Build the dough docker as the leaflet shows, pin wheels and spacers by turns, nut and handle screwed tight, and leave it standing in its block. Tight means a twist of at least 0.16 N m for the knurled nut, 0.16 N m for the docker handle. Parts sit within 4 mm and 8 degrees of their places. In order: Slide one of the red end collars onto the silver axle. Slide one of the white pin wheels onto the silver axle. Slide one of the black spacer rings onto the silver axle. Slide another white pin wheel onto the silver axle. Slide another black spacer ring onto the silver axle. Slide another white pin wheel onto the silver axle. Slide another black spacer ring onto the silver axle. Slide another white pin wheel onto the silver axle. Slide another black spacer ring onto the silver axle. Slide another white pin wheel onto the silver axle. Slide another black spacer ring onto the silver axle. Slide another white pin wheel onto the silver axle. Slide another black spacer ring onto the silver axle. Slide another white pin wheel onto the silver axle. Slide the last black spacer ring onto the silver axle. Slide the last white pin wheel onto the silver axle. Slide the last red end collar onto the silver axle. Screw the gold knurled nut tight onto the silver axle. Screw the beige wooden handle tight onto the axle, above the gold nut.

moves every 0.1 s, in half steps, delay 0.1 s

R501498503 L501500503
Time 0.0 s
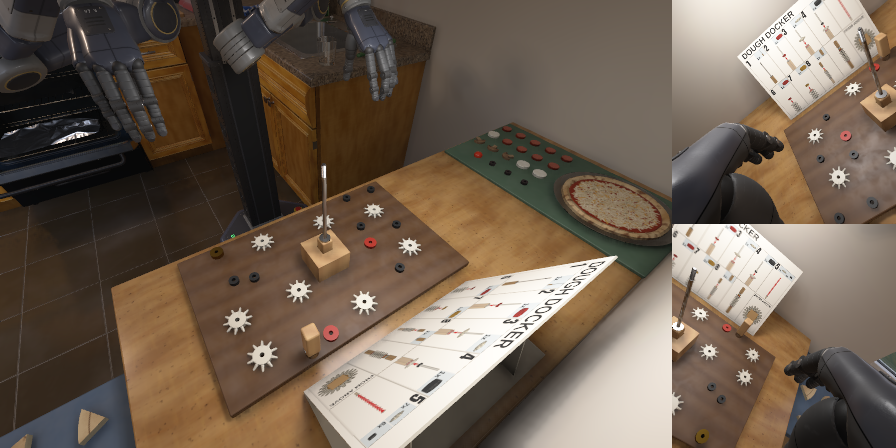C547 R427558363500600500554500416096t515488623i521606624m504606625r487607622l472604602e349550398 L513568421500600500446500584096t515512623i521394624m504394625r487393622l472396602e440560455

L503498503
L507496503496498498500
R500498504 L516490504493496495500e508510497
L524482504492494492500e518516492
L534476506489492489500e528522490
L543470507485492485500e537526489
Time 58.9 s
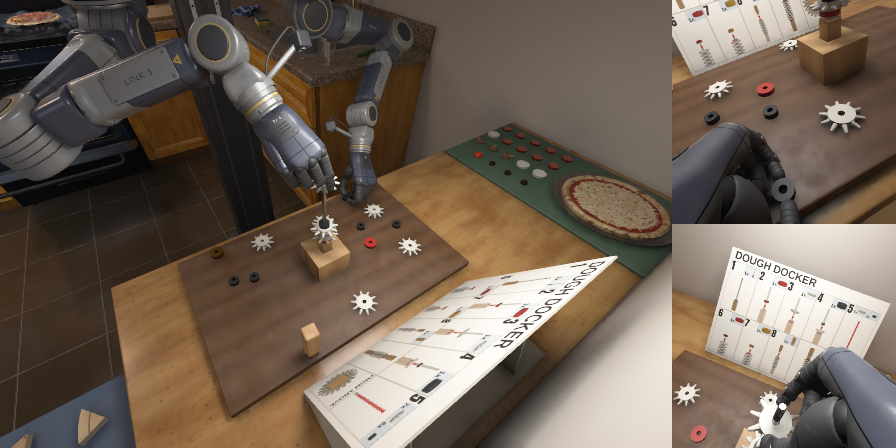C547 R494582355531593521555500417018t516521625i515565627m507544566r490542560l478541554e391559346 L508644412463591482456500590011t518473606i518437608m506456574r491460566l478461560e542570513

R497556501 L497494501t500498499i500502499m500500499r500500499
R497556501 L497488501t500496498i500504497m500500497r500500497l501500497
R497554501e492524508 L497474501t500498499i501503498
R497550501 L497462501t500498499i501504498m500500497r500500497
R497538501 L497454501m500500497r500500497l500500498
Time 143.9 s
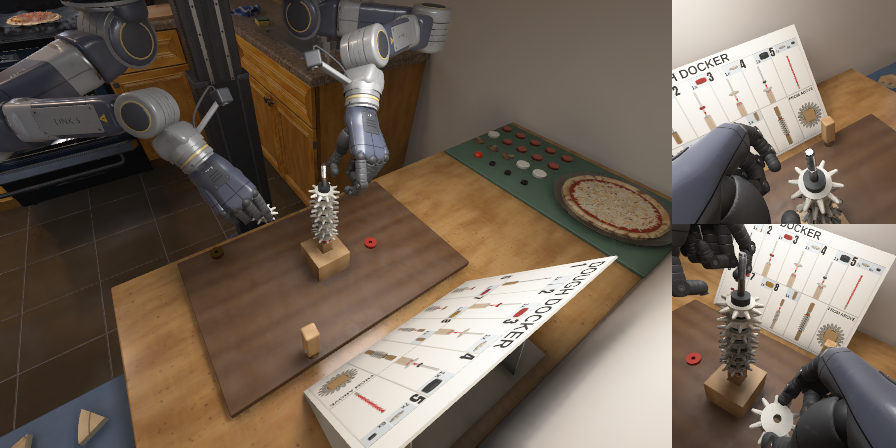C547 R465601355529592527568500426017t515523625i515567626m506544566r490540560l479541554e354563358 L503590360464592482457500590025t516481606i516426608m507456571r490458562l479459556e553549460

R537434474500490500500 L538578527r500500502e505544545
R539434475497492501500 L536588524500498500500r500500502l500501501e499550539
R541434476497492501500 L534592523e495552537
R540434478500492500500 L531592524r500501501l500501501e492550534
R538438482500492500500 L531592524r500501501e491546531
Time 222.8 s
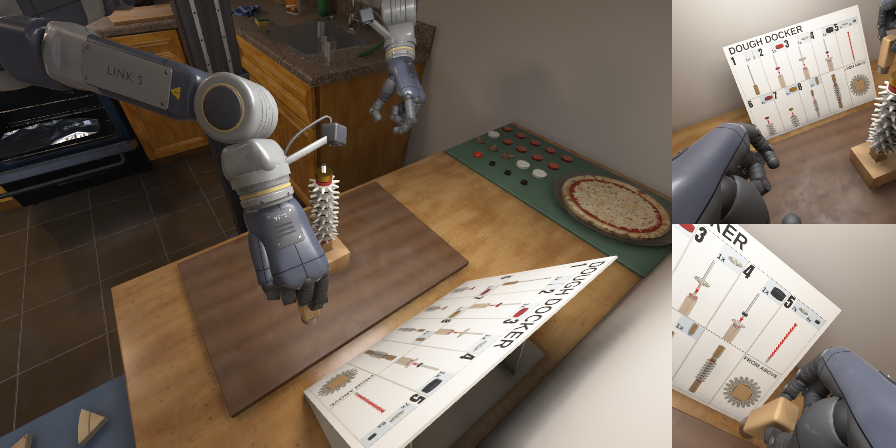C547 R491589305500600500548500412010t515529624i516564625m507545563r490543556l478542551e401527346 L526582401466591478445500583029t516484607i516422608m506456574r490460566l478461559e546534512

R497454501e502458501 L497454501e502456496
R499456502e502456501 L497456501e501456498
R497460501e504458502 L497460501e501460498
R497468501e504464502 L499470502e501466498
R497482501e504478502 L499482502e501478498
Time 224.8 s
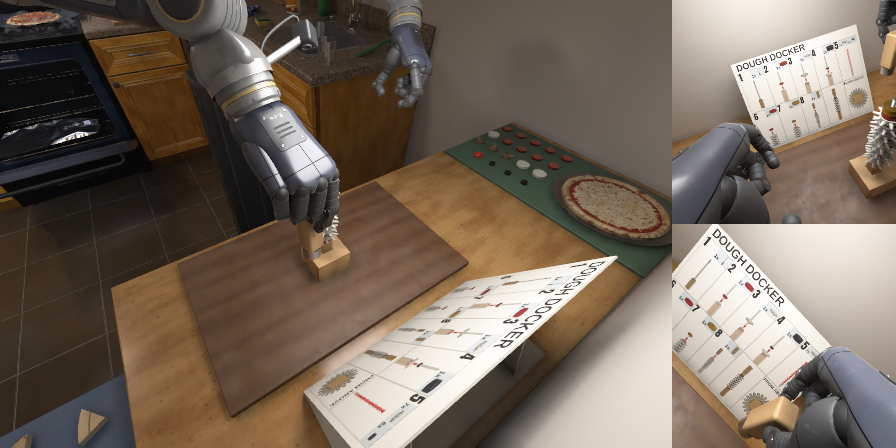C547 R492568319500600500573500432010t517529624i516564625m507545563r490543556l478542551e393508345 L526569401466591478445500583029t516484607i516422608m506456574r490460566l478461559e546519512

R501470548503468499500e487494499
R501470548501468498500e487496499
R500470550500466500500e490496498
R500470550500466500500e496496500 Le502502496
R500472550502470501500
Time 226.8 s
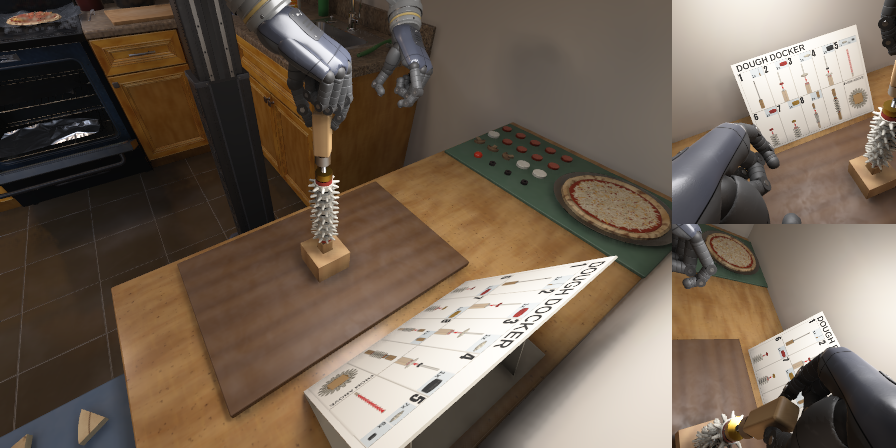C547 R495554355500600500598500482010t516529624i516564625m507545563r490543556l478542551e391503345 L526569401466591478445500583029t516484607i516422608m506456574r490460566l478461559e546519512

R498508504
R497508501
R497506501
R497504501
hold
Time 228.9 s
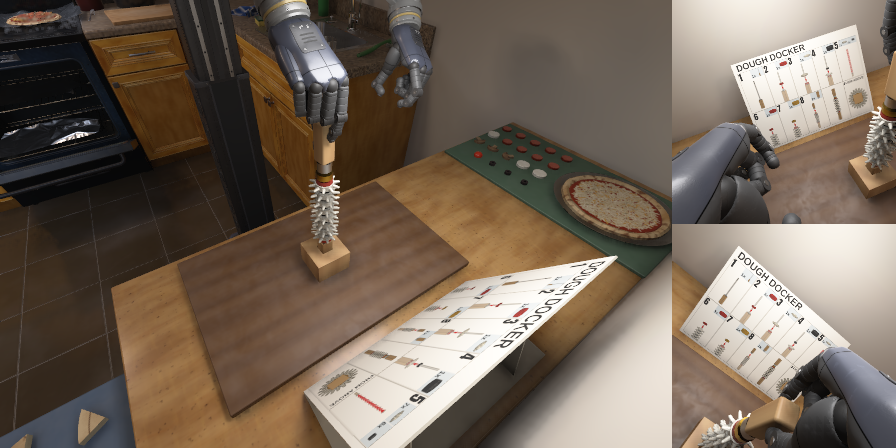C547 R495559356501600501551500414010t515529624i516564625m507545563r490543556l478542551e406502346 L526569401466591478445500583029t516484607i516422608m506456574r490460566l478461559e546519512

R497502501499604502500e600506536
R497502503499604502500e595490543
R495502502499604502500e589460551
R495502502499604502500e582444559
R495500502499592502500e565454556
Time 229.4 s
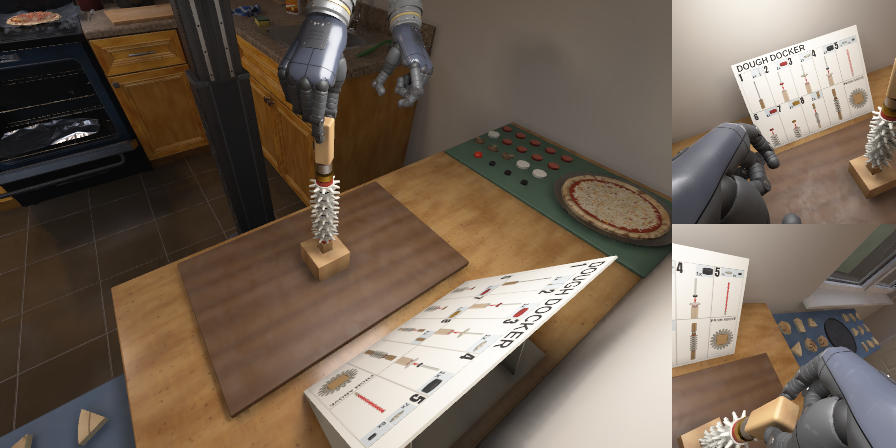C547 R495559356500600500457500410010t516529624i516564625m507545563r490543556l478542551e431498356 L526569401466591478445500583029t516484607i516422608m506456574r490460566l478461559e546519512

R497500501500572500500e550472545
R497500501500546500500e531484530
R496500500
R496500500500504500500
hold
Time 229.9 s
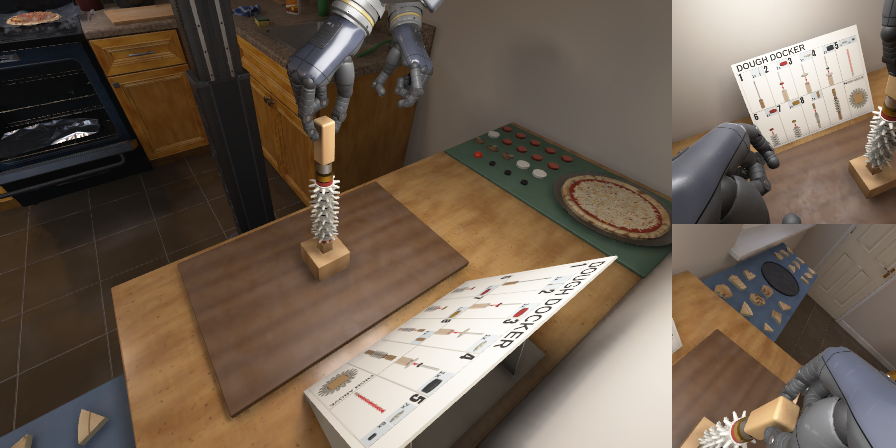C547 R495559356500600500421500439010t516529624i516564625m507545563r490543556l478542551e442490366 L526569401466591478445500583029t516484607i516422608m506456574r490460566l478461559e546519512

Rt502515496i501485496
R497500501500496500500t501507498i500493498
R497500501501492498500t500499500i501500500
R497500501501480498500t500498500i501501500
R496500500500464500500t500497500i501503500
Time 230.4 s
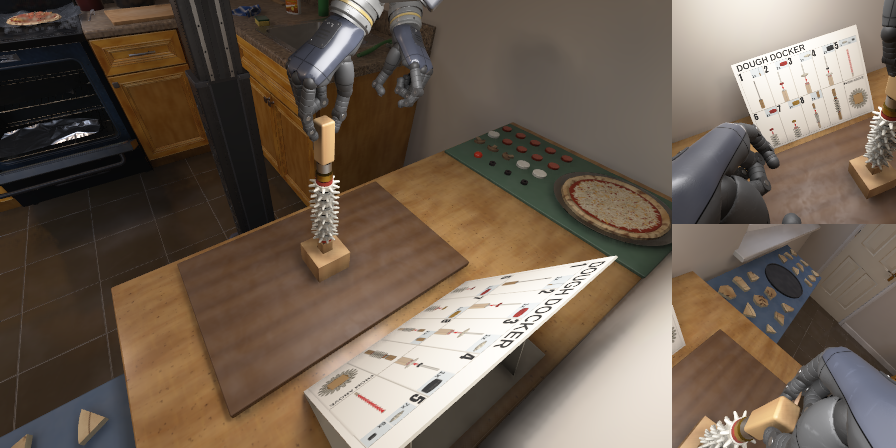C547 R495559356500600500424500435012t516528624i516566625m507545562r490543556l478542551e441490366 L526569401466591478445500583029t516484607i516422608m506456574r490460566l478461559e546519512

R496500498500440500500t500497500i500503500e471474486
R498498499500418500500t500493500i500507500m500499503r500498502l500499502
R496496500500406500500t499494500m500499506r500499504l500499503e440462472
R496498500501402498500t499495501i499504500m500500507r500498507l501498506
R496500500501402498500i499502500m500500506l500499504
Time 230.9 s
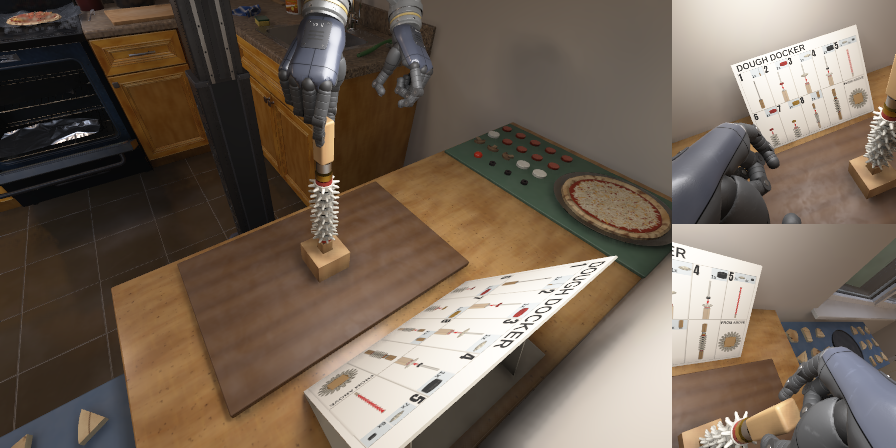C547 R495559356500600500485500401023t516521624i516573625m507544567r490542559l478541553e431483361 L526569401466591478445500583029t516484607i516422608m506456574r490460566l478461559e546519512

R497498501500402500500m499500506r500500504e413506459
R499498502500402500500r500500502l500500502
R499498502501402498500r500500502e407512469
R497498501501408498500m500500501
R497498501501416498500r500499501l501500501e432522482
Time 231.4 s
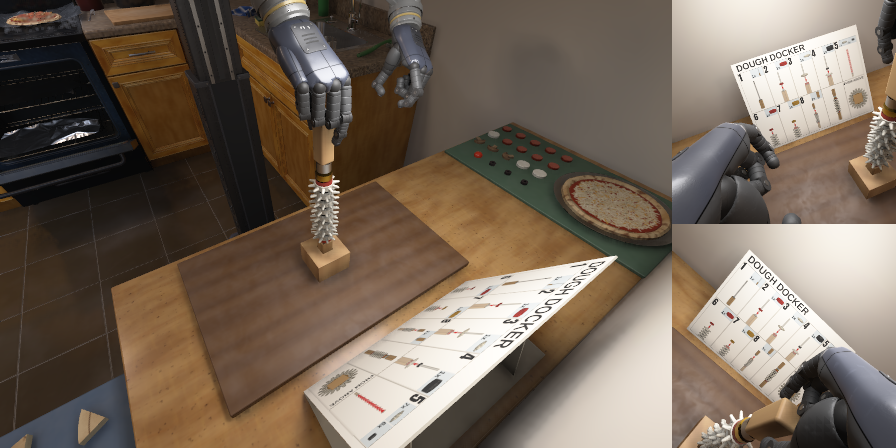C547 R495559356499600500571500430025t515519625i515575625m506544574r490541564l478540558e407482351 L526569401466591478445500583029t516484607i516422608m506456574r490460566l478461559e546519512

R498498499501424498500r500499501l501500501
R499498497503430499500
R498500499503432499500r500500501l500499501
R500500500501432498500e480580485
R498498499500428500500e495616487
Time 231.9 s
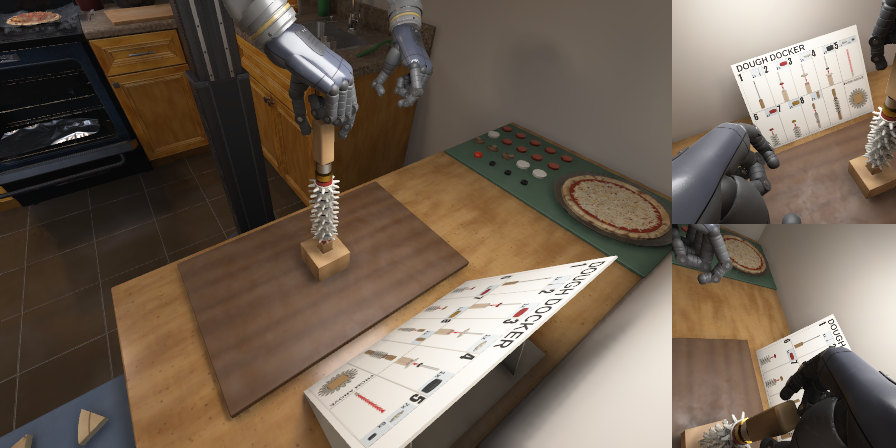C547 R495559356500600500600500493025t515519625i515575625m506543574r490540566l479539559e393492347 L526569401466591478445500583029t516484607i516422608m506456574r490460566l478461559e546519512

R497498501500424500500e517628496
R495502502500416500500
R497502503500406500500
R498498504498412499500
R498498504498428499500
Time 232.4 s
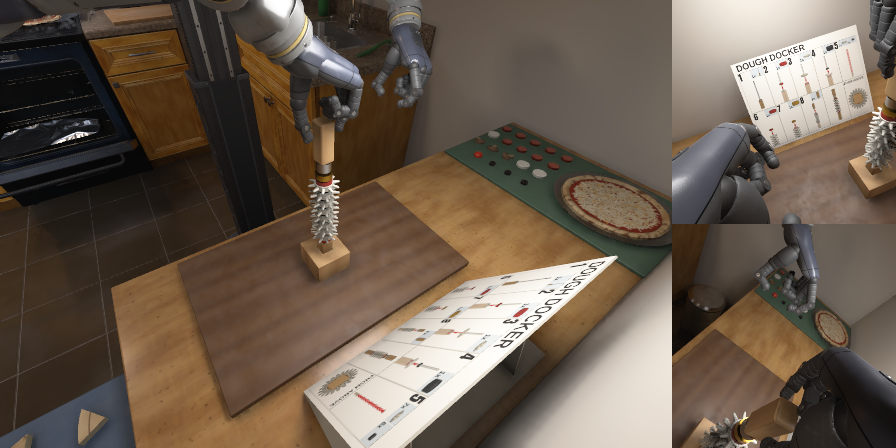C547 R495559356500600501575500566025t515519625i515575625m506543574r490540566l479539559e400516346 L526569401466591478445500583029t516484607i516422608m506456574r490460566l478461559e546519512

R497498501500454500500
R497498501500480500500
hold
hold
R496500500
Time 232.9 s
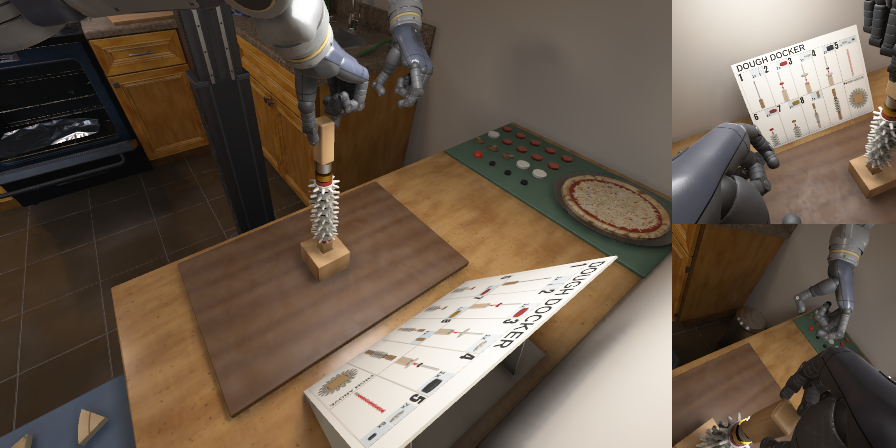C547 R495559357500600501553500585025t515519625i515575625m506543574r490540566l479539559e410517348 L526569401466591478445500583029t516484607i516422608m506456574r490460566l478461559e546519512

Rt500506500i500495500
R498500499498504499500e499490497
R498500499498514499500t500506500i500495500
R496498500500528500500t500505500i500495500
R495498502500552500500t500505500i500495500
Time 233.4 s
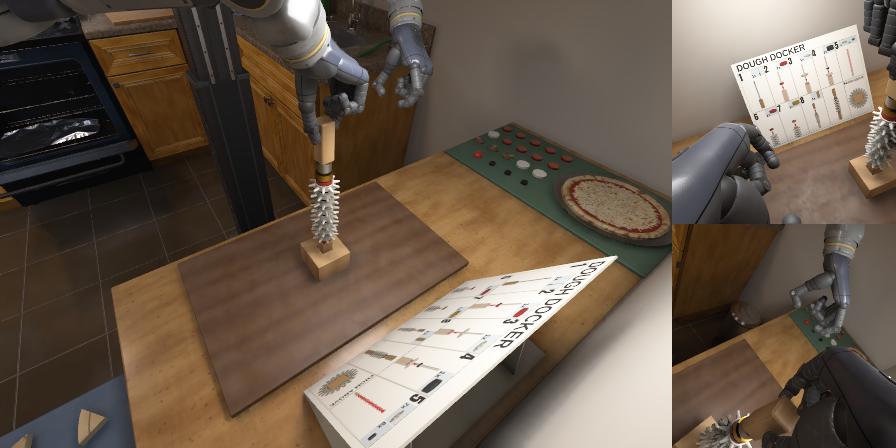C547 R495559356500600500560500580017t515525625i515570625m506543574r490540566l479539559e409516347 L526569401466591478445500583029t516484607i516422608m506456574r490460566l478461559e546519512

R496500500500578500500t500505500i500495500e437496490
R497500501500590500500t500500499i500495500
R497498501501588498500t500503499i500497499e450464494
R499498502501582498500t502510497i501491497m500500499r500500498l500501499
R499498502500578500500t503518495i502486495m500500497r500500497l501500497
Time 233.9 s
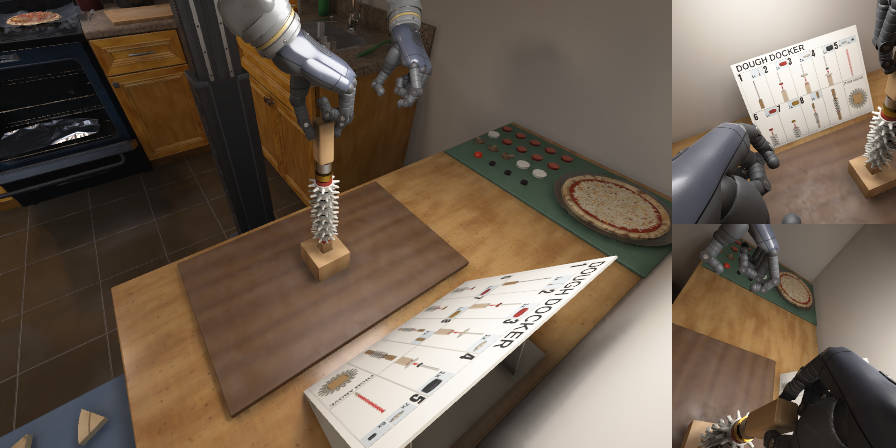C547 R495559356499600500598501518013t514527624i515566626m506543574r490540566l479539559e394512345 L526569401466591478445500583029t516484607i516422608m506456574r490460566l478461559e546519512

R499498502500576500500t503519494i502484495l501501497e504466500
R497498501501578498500m500500497r500500497
R497496501501582498500t502518495m500500497r500500497l501500498
R497496501500584500500m500500497l500500498
R499498502499592502500m500500497r500500497l500500498e574476510
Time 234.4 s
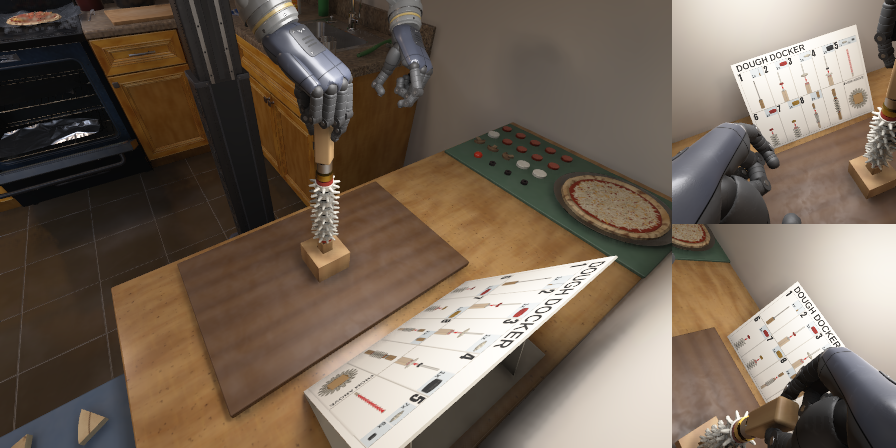C547 R495559356500600501585500447010t515529624i515565625m506544569r490540562l479540555e396502345 L526569401466591478445500583029t516484607i516422608m506456574r490460566l478461559e546519512

R499498502499600502500
R497496501499602502500t503517495m500500497r500501497l500501498e599496523
R497498501500602500500e597504528
R497498501500602500500m500500497r500501498l500501498
R495500502499602502500e590492545
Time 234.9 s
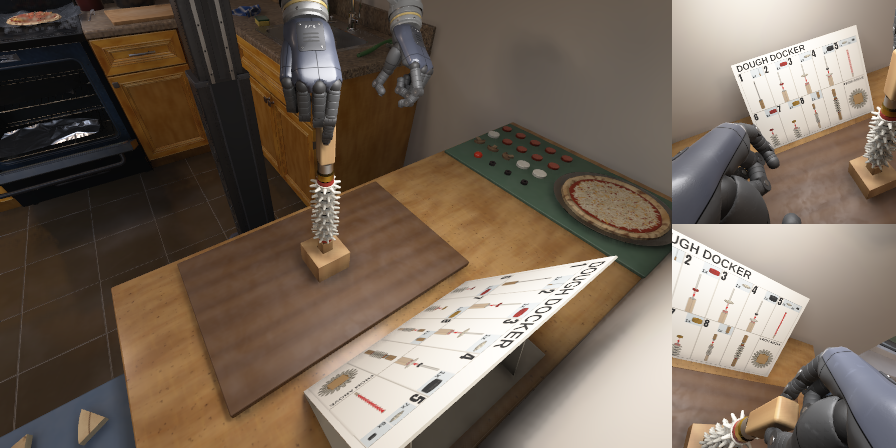C547 R495559356501600501507500400010t515529624i515565625m506544565r490541558l479541553e419500350 L526569401466591478445500583029t516484607i516422608m506456574r490460566l478461559e546518512

R492500503500602504500m500501498r499501498e584460553
R494498504501600503500e575450558
R497498503502586501500e561462552
R497498501500564500500e543474542
R496496500500536500500
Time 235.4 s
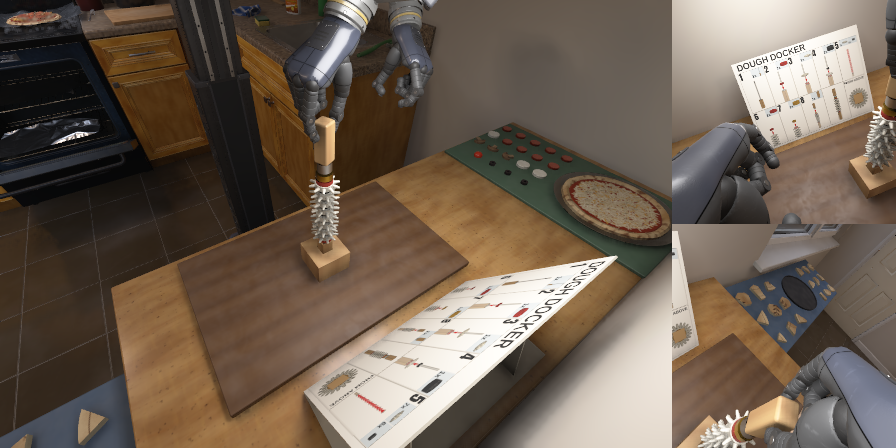C547 R495559356500600500427500431011t515529624i515565625m506545563r490542556l478541552e439492363 L526569401466591478445500583029t516484607i516422608m506456574r490460566l478461559e546519512

hold
hold
hold
hold
hold
R497498501500496500500t501509498i502491498r500501500
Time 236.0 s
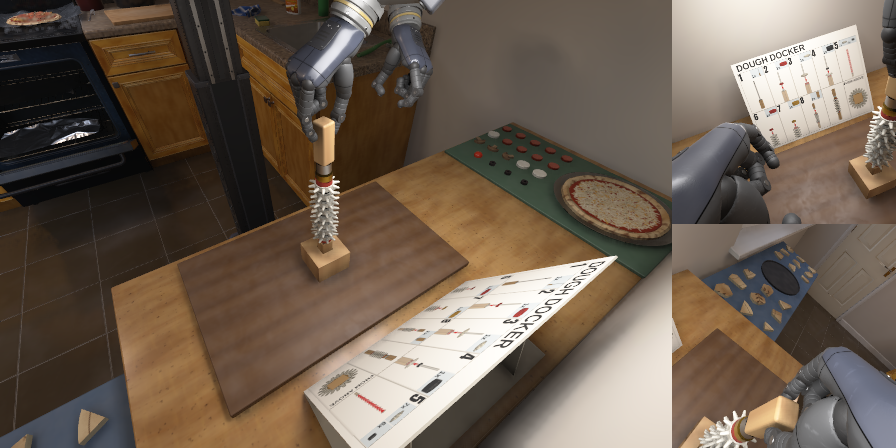C547 R495559356500600500421500439011t515529624i515565625m506545563r490542556l478541551e442491366 L526569401466591478445500583029t516484607i516422608m506456574r490460566l478461559e546519512

R497498501500490500500t500501500i500499500r500500499
R496496500500474500500t500499500i500501500r500499500e489484495
R496498500500454500500t500497500i500502500r500499500
R496498498501430498500t500496500i500503500
R497498501501412498500t500492500i500507500m500499502r500500502l500500502e447462475
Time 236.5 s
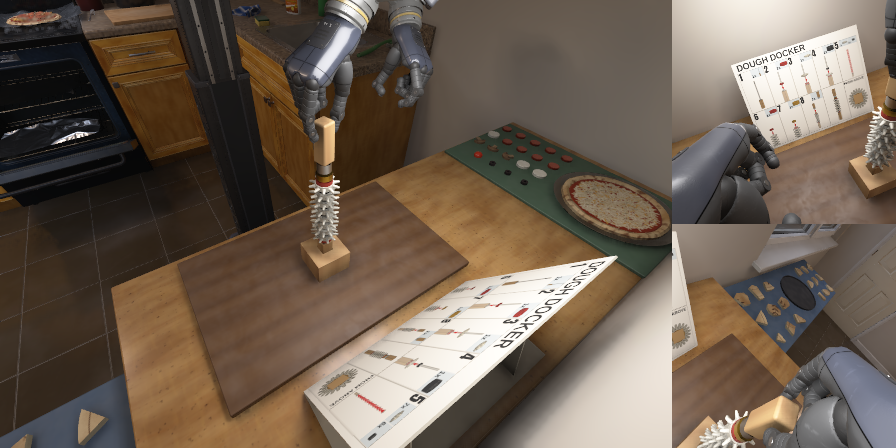C547 R495559356500600500431500428013t515528624i515567625m506545563r490541556l478541551e439487364 L526569401466591478445500583029t516484607i516422608m506456574r490460566l478461559e546519512

R497498501500404500500m500499506
R496500500500402500500m500498507r500499505l500498505
R497500501500402500500m500499507l500499503e416498458
R497498501501402498500m500500505l500500503
R497500501501402498500m500501504r500500502l501500503
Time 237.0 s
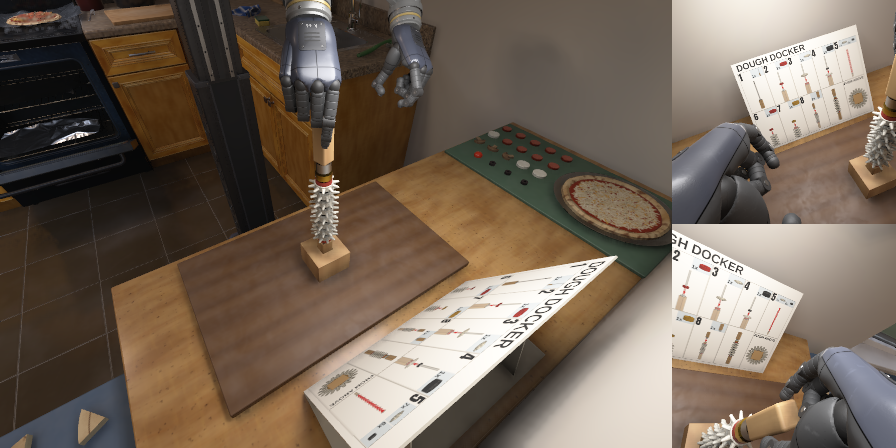C547 R495559356500600500511500401023t515520624i515574625m506543569r490540560l478540555e421481356 L526569401466591478445500583029t516484607i516422608m506456574r490460566l478461559e546519512

R497498501501402498500r500500502l501500502e411512473
R497498501501410498500r500500502
R497498501501420498500r500500502l500500501e439522485
R497500501503426499500r500500502
R500498500503432499500r500500502
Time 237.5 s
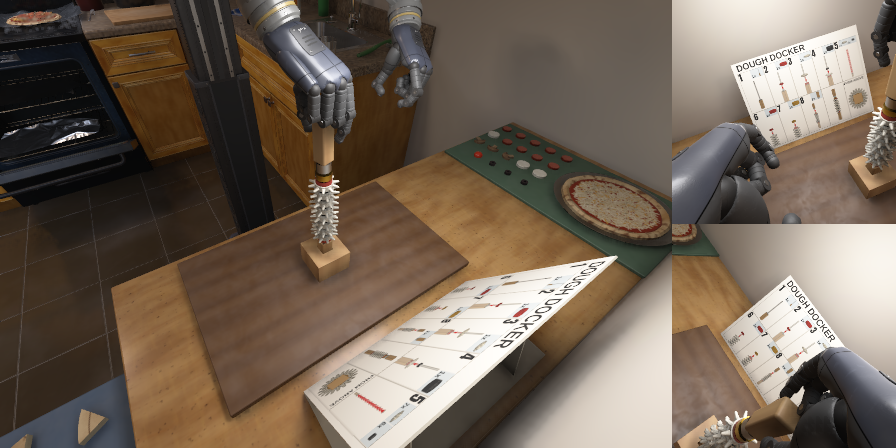C547 R495559356499600500589500454024t515519624i515574625m506544574r490540564l478540558e399484349 L526569401466591478445500583029t516484607i516422608m506456574r490460566l478461559e546519512

R500500500500434500500l501499501
R498500499500432500500e485592485
R497498501501426498500e500628489 Le502500496
R496500500500420500500e522618499
R496502500500412500500
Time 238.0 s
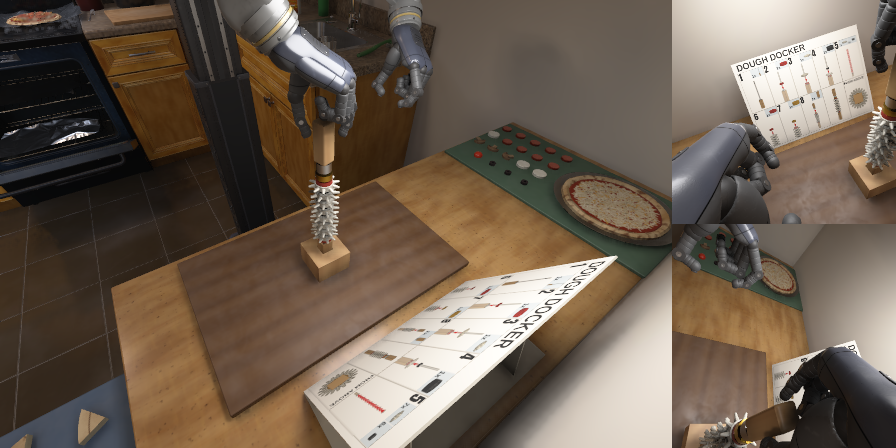C547 R495559356500600501598500519025t515519624i515574625m506544574r490540566l479539560e393506345 L526569401466591478445500583029t516484607i516422608m506456574r490460566l478461559e546519512

R498500504500406500500
R498498504498418499500
R498498504498438499500
R497498503500464500500
hold
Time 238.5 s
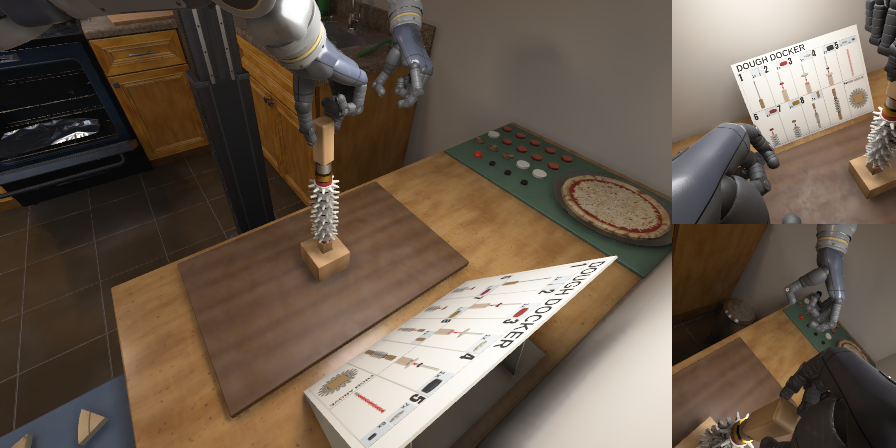C547 R495559357500600500558500581025t515519624i515574625m506544574r490540566l479539560e408517347 L526569401466591478445500583029t516484607i516422608m506456574r490460566l478461559e546519512

hold
hold
hold
hold
R500500500
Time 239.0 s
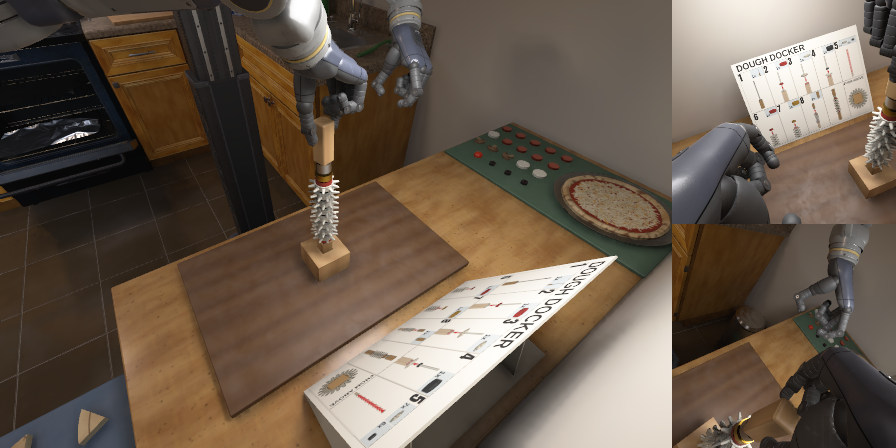C547 R495559357500600501554500584025t515519624i515574625m506544574r490540566l479539560e410517348 L526569401466591478445500583029t516484607i516422608m506456574r490460566l478461559e546519512

R498502499
hold
hold
hold
R497498501498502499500t500505500i500495500e498494499
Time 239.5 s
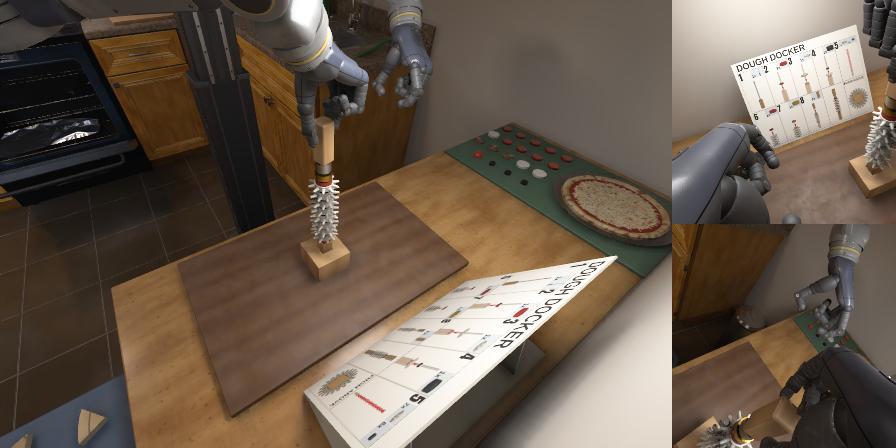C547 R495559356500600500554500584025t515519624i515574625m506544574r490540566l479539560e410517348 L526569401466591478445500583029t516484607i516422608m506456574r490460566l478461559e546519512

R497498501498506499500e494492498
R497498501500520500500i500495500e480496496
R497498501500538500500t500504500i500495500
R496500500500564500500t500504500i500495500
R496500500500588500500i500495500e432490491
